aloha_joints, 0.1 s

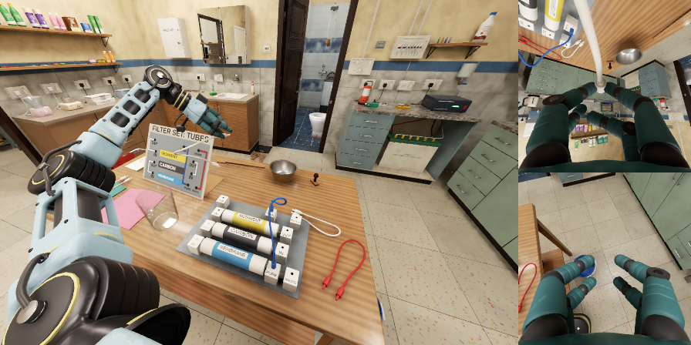R joints 47 62 -10 111 62 -96 114, 539 -380 311, 67 -1 -74, -1 -100 0, 26, tips 18 -21 131, 19 21 131, -19 21 131, -19 -20 131. L joints 111 84 -82 72 -61 85 45, 509 494 354, 58 -46 -67, 62 78 0, 7, tips 19 6 131, 19 -17 131, -19 -35 132, -19 -16 115. Torso joints 651. Base. Head 37 34. Camera 124 52 569, 66 50 -57, 60 -80 0
[1.937, 1.464, -1.432, 1.253, -1.068, 1.480, 0.789, 0.06, 0.019, 0.006, 0.131, 0.019, -0.017, 0.131, -0.019, -0.035, 0.132, -0.019, -0.016, 0.115, 0.827, 1.082, -0.182, 1.939, 1.081, -1.680, 1.984, 0.23, 0.018, -0.021, 0.131, 0.019, 0.021, 0.131, -0.019, 0.021, 0.131, -0.019, -0.020, 0.131, 0.651, 0.000, 0.000, 0.000, 0.644, 0.601]

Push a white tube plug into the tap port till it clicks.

[1.938, 1.465, -1.431, 1.255, -1.069, 1.481, 0.790, 0.00, 0.019, -0.018, 0.117, 0.019, 0.023, 0.104, -0.019, -0.035, 0.132, -0.019, -0.016, 0.115, 0.824, 1.084, -0.179, 1.942, 1.083, -1.679, 1.985, 0.23, 0.018, -0.021, 0.131, 0.019, 0.021, 0.131, -0.019, 0.020, 0.131, -0.019, -0.021, 0.131, 0.651, 0.009, -0.010, 0.082, 0.642, 0.602]
